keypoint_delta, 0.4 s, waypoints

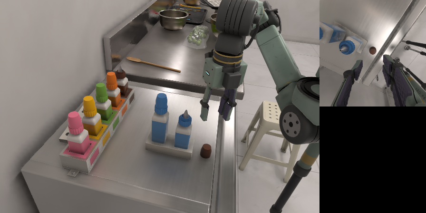R 162 377 506, 0 100 0, 96 0 28, 47. Base. Camera 538, 3 58 81, 100 -5 0

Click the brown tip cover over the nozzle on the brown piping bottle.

R499636500 B500500500
